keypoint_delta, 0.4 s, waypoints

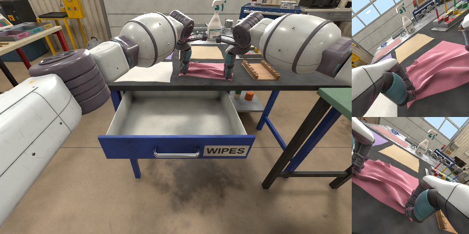R 255 355 757, -1 100 0, 19 0 98, 0, tips 22 43 153, 31 61 155, 7 60 154. L 46 354 808, 0 100 1, -8 1 -100, 0, tips 21 -41 153, 29 -60 154, 5 -59 153. Base. Head 0 40. Camera 1237, 0 64 77, 100 0 0

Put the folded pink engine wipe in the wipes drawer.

R499485501500500500500500500t503531488i498480491m500492496 L501486495500500500500500500t504468488i500519491m501506497 B500500500 E499500
